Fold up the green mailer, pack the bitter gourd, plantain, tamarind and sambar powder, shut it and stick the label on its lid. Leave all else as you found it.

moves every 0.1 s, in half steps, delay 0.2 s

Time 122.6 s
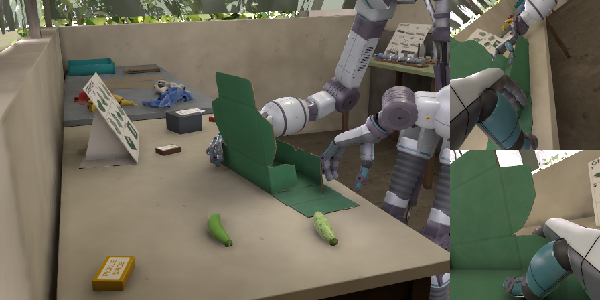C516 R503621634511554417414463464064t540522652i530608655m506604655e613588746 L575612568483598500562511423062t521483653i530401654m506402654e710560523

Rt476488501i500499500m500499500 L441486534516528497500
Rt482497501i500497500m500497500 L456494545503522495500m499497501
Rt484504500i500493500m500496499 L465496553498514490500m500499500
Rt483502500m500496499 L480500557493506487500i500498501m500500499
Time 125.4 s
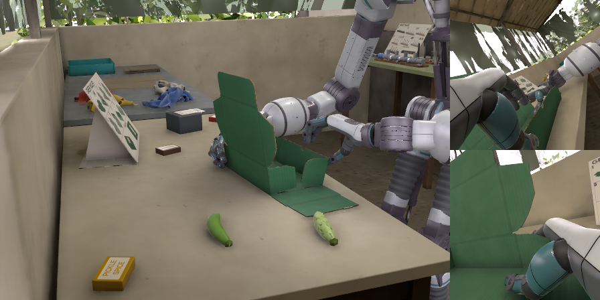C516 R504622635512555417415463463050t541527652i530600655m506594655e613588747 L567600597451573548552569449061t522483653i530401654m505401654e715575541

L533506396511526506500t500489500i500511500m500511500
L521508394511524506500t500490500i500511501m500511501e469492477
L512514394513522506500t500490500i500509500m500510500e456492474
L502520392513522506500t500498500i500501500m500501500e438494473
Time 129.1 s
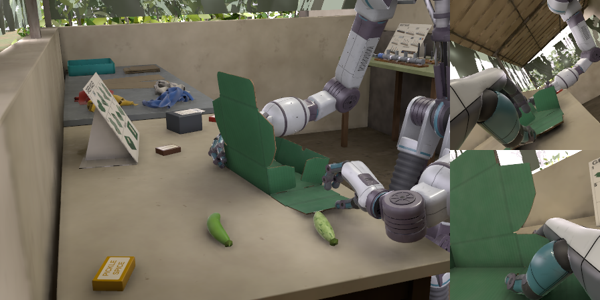C516 R504622635512555417415463463048t540528652i530600655m506594655e613588747 L566611541467559574524581447029t521471655i530421655m506422654e680571533

L485480527t501485496
L482482532500502500500t500487497
L481482538496500499500t500492498
L480482543493500497500t499499500
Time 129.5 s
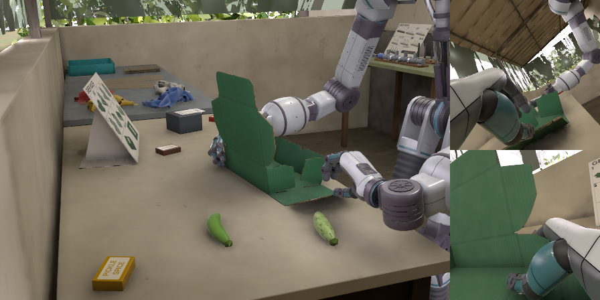C516 R503622635512555417415463463047t538530652i530600655m506594655e613588747 L565605543467559574524581446019t522460653i530421655m506422654e682570531

L478482545491500496500t499505502
L475484550491500494500t499509503
L473490552489500494500t499512504
L474498554489500494500t499514504e500500498
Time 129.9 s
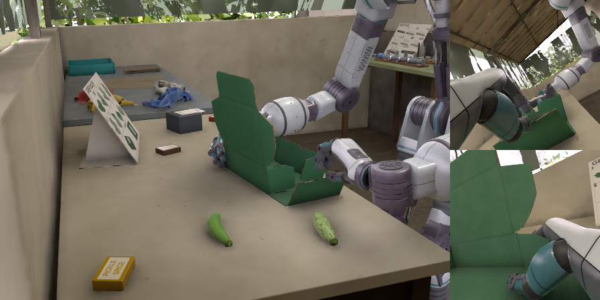C516 R503622635512555417415463463046t538530652i530600655m506594655e613588747 L561600550469564570526577442007t522449649i530421655m506422654e684570531

L474506554489500494500t499516504e496500499
L475518550t499518504
L479522541t500520504
L494508503t500521504
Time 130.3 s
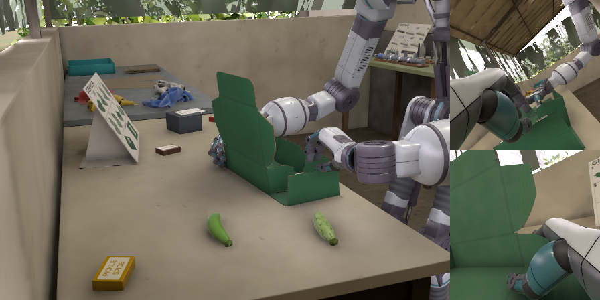C516 R503622635512555417415463463046t538530652i530600655m506594655e613588747 L557598561472571565529570435010t521452651i530421655m506422654e683569530

L513490463498500500500t500523504
L529484429t500524504
L534496420t499523504e523478473
L535522416504500501500t499520503e517484482
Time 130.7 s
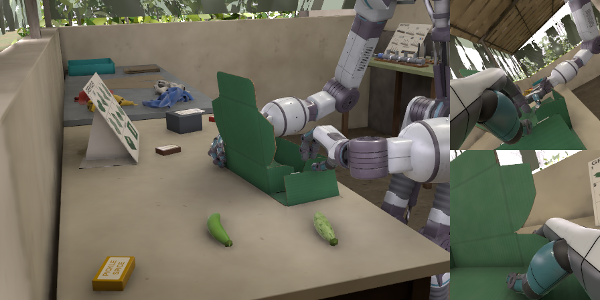C516 R503622635512555417415463463046t539530652i530600655m506594655e613588747 L556597563472572564529570434015t522456652i530421655m506422654e683570530

L533544418509500502500e505494495
L530552423513500506500t500497499e493504505
L528556432516500507500t501486498e480508510
L516564456520500506500t501485498e467516521
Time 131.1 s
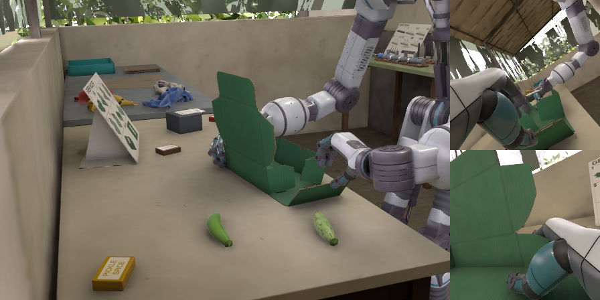C516 R503622635512555417415463463046t538530652i530600655m506594655e613588747 L564600546471570565528572436037t521479655i530421655m506422654e686567527

L504562481520500506500t500489499e458518526
L498544500513500504500
L496518501
hold
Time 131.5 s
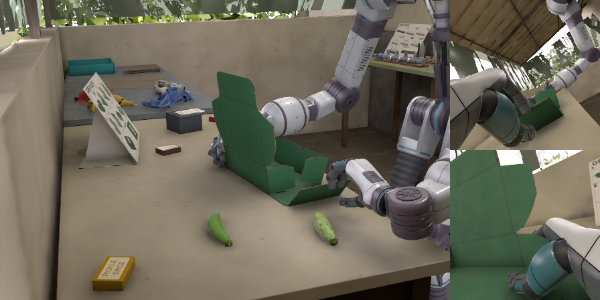C516 R503622635512555417415463463046t538530652i530600655m506594655e613588747 L567611537467559574524581446023t522465654i530421655m506422654e680570531

hold
hold
hold
L500506498
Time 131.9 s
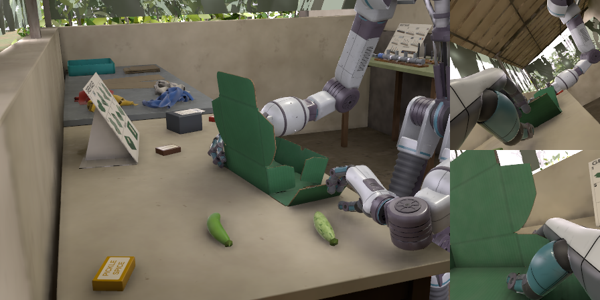C516 R503622635512555417415463463047t538530652i530600655m506594655e613588747 L567612538467557575523582448021t521463654i530421655m506422654e679570532

hold
hold
hold
L485512527
L473520552500498500500
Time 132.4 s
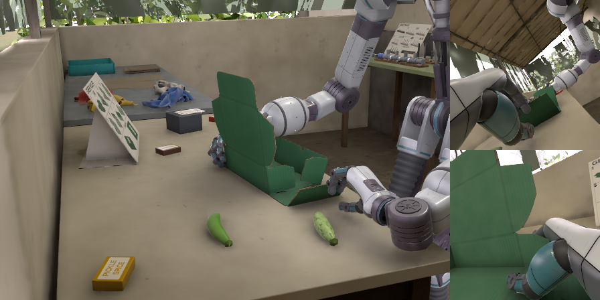C516 R503622635512555417415463463046t538530652i530600655m506594655e613588747 L568613537467557575523582448021t521463654i530421655m506422654e679570532

L470518565
L474508554t500501500i500498500m500498500
L473506552t500504500i500496500m500494500e499512515
L475506550m500493500
